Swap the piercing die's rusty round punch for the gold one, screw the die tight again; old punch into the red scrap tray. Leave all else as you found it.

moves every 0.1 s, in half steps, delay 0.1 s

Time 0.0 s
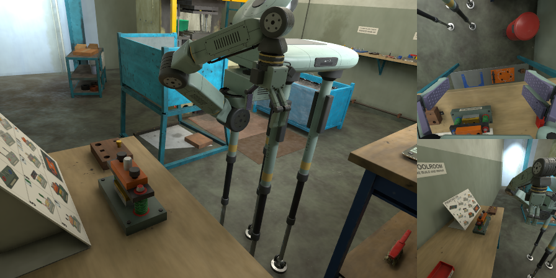C526 R543566430500600500547500412120e478548475

hold
R500494500
R500482500e500482500
R500464500e500464500
R500450500e502452501
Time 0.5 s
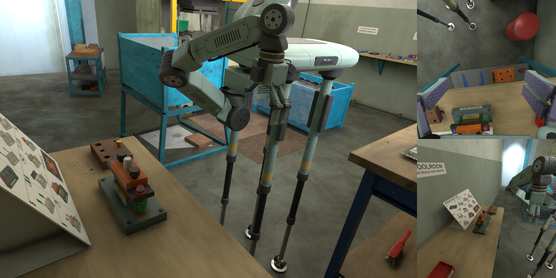C526 R543563430500600500547500412120e478547475

R500450500e504454500
R500456500e503458499
R500460500e500460500
R500466500e498462499
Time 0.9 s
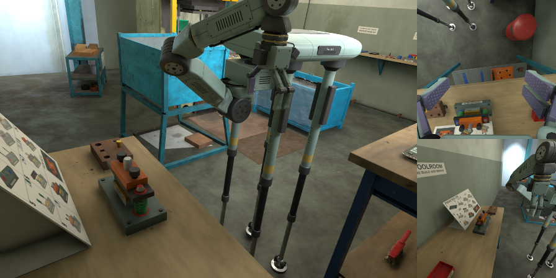C526 R543553430500600500547500412120e479537475

R500478500e494470499
hold
hold
hold
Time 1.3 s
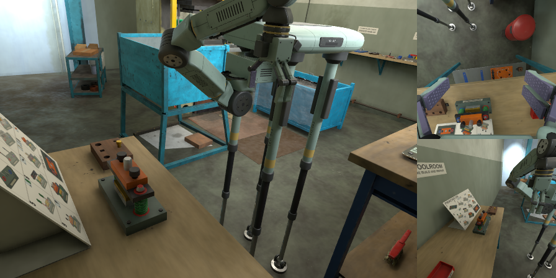C526 R543549430500600500547500412120e478531475

hold
hold
B502502504
B506507516
B512514534
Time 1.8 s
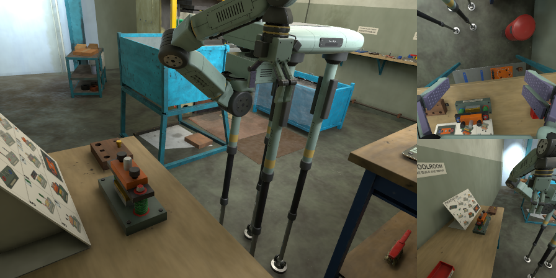C526 R543549430500600500547500412120e478531474

B518521550
B522525559
B524528565
B523528564
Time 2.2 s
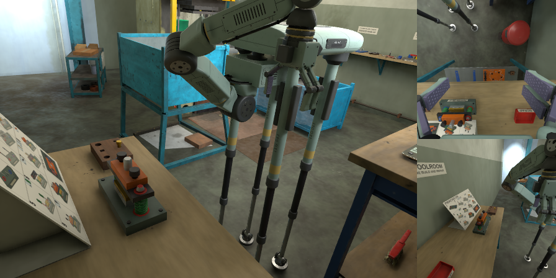C526 R557549415500600500558500418120e486531451

B520524556
B515518544
B509511527
hold
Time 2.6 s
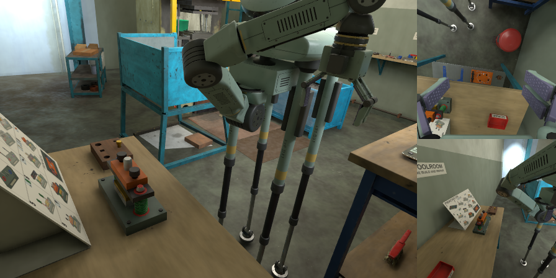C526 R577549399500600500570500429120e501531423

hold
hold
hold
hold
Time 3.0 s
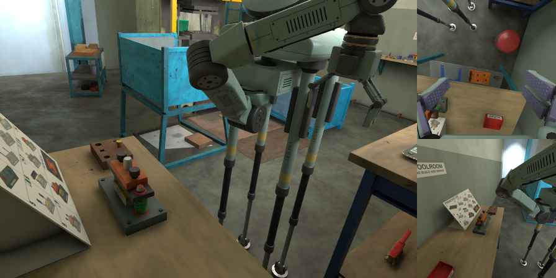C526 R579549398500600500572500430120e503531420

hold
hold
R477506500500528500460
R453512501500558500460
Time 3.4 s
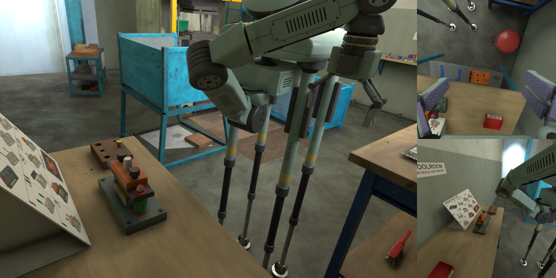C526 R579549398500600500572500430120e503531420

R432516502500578500460e440494553
R426518502500586500460e439500555
R425520501500592500460e440502559
R425520501500594500460e444500563
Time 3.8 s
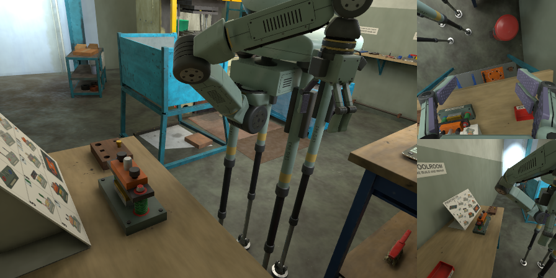C526 R567552398500600500529500404097e492530430

R424520502500594500460e449498568
R424520502500592500460e453504563
R426518502500590500467e457516548
R425518501500590500500e460518548
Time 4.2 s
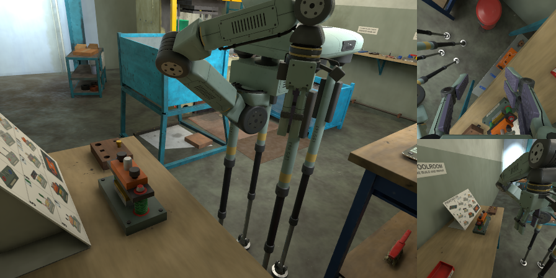C526 R551557398500600500462500407061e481530444

R425520501501590501500e463520545
R424520502501594501500e468510556
R424520502500594500500e475498569
R424520502500592500500e474508559
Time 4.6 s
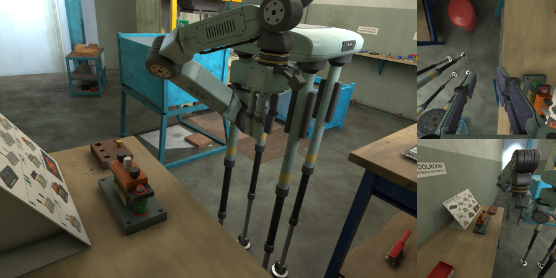C526 R535561399500600500413500450037e473534454

R425520501500592500500e478510552
R425520501501592501500e485502556
R424520502501592501500e486508551
R425518504500594500500e487508549
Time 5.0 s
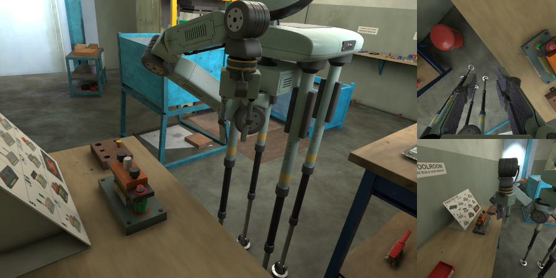C526 R519565399500600500401500515037e468535467

R425520501500592500500e486514539
R424520499500592503500e490510541
R425520501501590501500e497500542
R424518502500592500500e493508535
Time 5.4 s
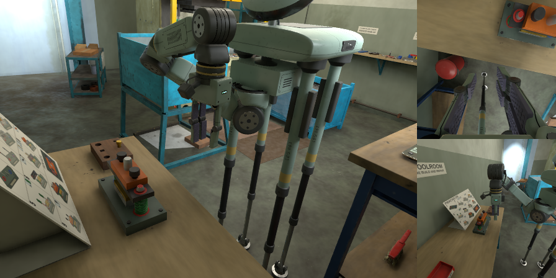C526 R503569400501600500432500573037e465538476

R425518504499594501500e494508534
R426520502499592501500e500502531
R425520501501592501500e496508524
R426520502501590501500e497506520
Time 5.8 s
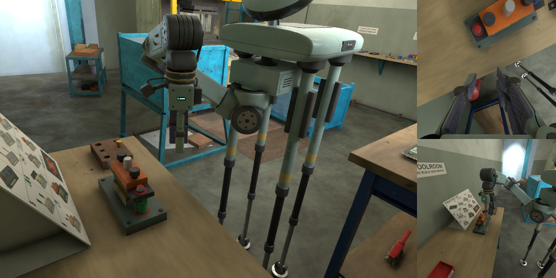C526 R487573400501600500494500600037e464539483

R424520502500592500500e498506518
R426518502499590501500e494514514
R432518500499584501500e496510510
R443516500501568501500e503496509
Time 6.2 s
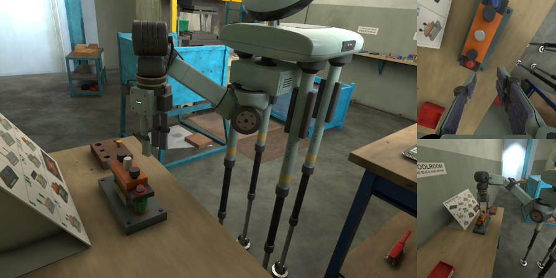C526 R471577400501600500557500582037e463541487

R467508501501542501500
R489502503
R500500500
hold
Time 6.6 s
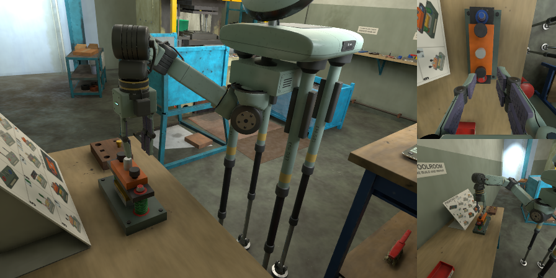C526 R464579401500600500580500560037e464540488

R500502497500500500496
R494516489
R487530479
R490542482
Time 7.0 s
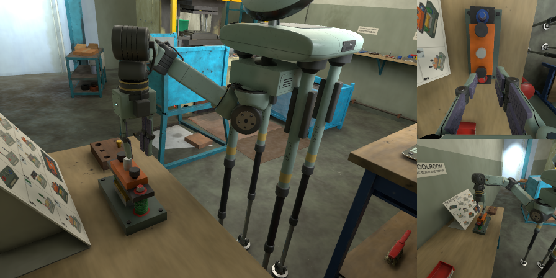C526 R463581400500600500580500560033e464541487

R496548490
R500544497
R500538500499500501482
R500522500
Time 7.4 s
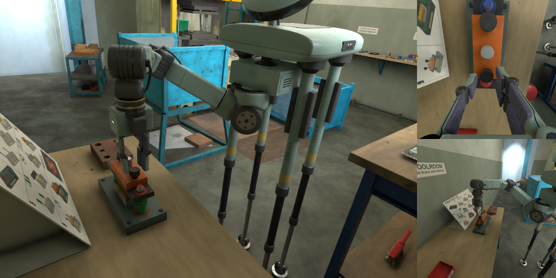C526 R462590397500600501580499560033e462544486

R499508501
hold
hold
hold
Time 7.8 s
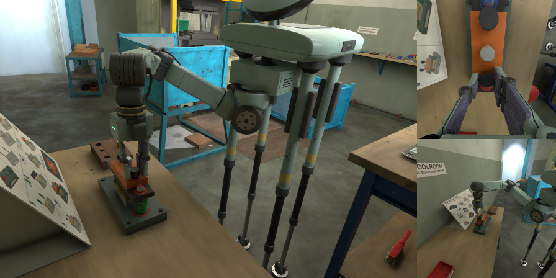C526 R462593397500600500580500560026e461546486

hold
hold
R499500501500492500500
R499500501500450500500
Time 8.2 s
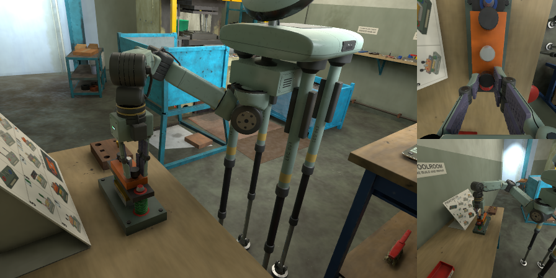C526 R462593397500600500580500560025e461546486

R500500500500404500500e482538493
R500500500500382500500
R500500500500378500500
R500500500500378500500
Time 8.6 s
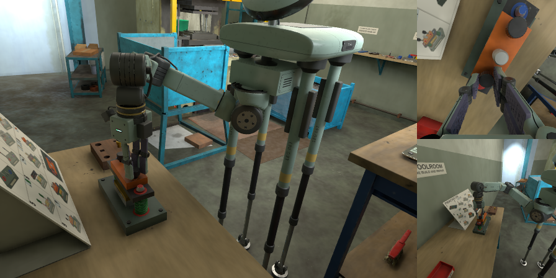C526 R462593397500600500536500593025e458552485

R499500499500378500500e496512496
R499500499500378500500e499504499
R499500499500378500500e503492503
R499500499500376500500
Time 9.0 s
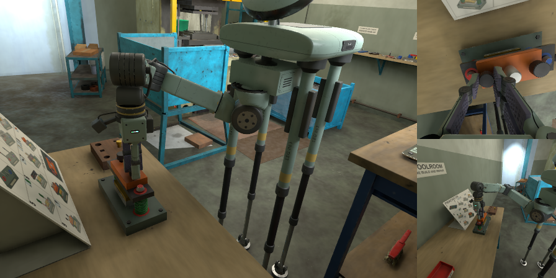C526 R462593397500600500452500588025e457556484

R499500499500378500500e501496501
R499500499499378501500
R499500499499376501500e501498501
R500500497500380500500e501496499
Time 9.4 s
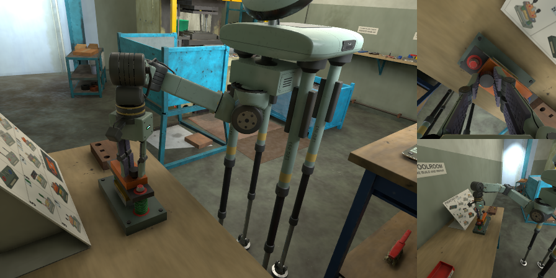C526 R462592397500600500401500517025e457556484

R500500497500378500500e503492500
R500500497500376500500e500500500
R500500497500378500500e499504499
R500500497500378500500e501498501
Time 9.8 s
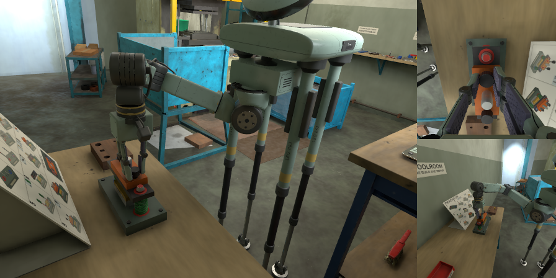C526 R462592398500600500424500435025e457556484

R500500497500378500500e501498501
R501500499500378500500e501496501
R501500499500378500500e499504499
R501500499500376500500e501496501
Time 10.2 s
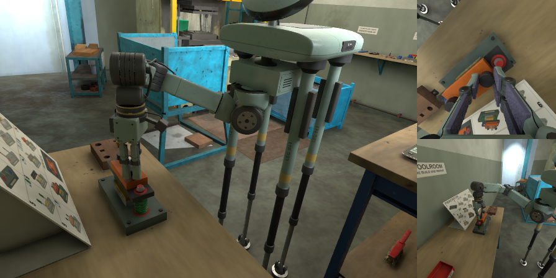C526 R462592397500600500502500400025e457556484

R501500499500376500500e499504499
R501500499500376500500e500498500
R501500499501384499500e500500500
R501500499500426500500
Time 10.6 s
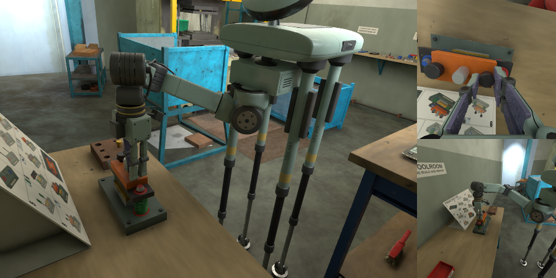C526 R462592397500600500579500438025e457556484

R500500500500470500500
hold
hold
R500500500500500500510
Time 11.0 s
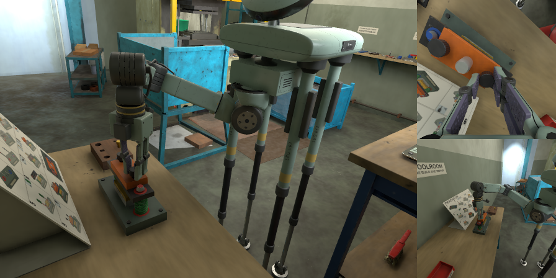C526 R462592397500600500595500467025e457556484

R500500500500500500507
hold
hold
R500500500500508500500
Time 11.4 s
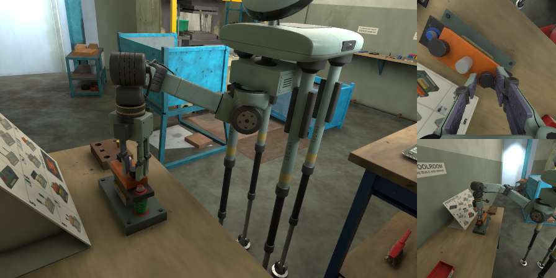C526 R462592397500600500595500468032e457556484

R500500500500550500500
R500500500500594500500
R500500500500616500500e515458510
R501500501500624500500
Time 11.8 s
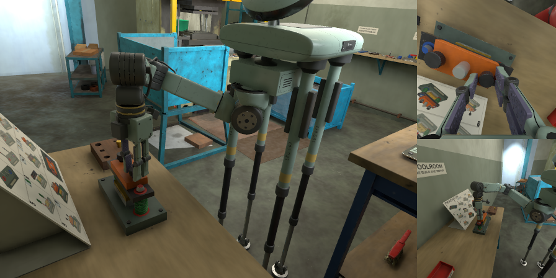C526 R462592397500600500579500438032e458553485

R500500500500624500500e514468506
R500500500500622500500e506488503
R500500500499624499500e501498501
R500500500499624499500e501498501
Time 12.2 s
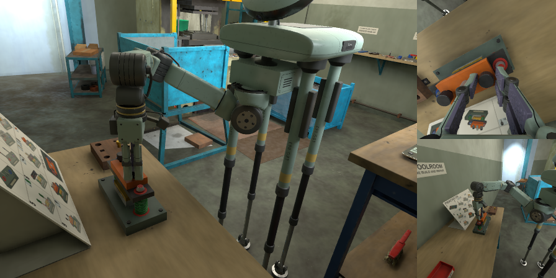C526 R462592397500600500503500400032e460547486

R500500500500624500500e497506500
R500500500500622500500e500498500
R500500500500622500500e500500500
R500500500500624500500e503496500
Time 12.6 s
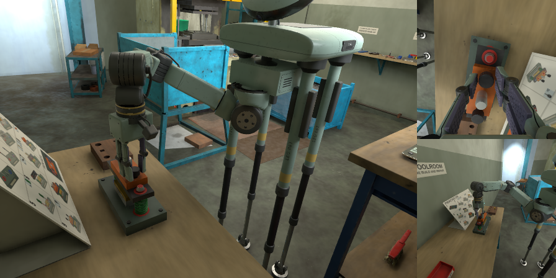C526 R462592397500600500424500435032e460547486

R497500491500622500500e497506491
R494500486500624500500e500496486
R496500490500622500500e499502490
R499500501500622500500e504492504
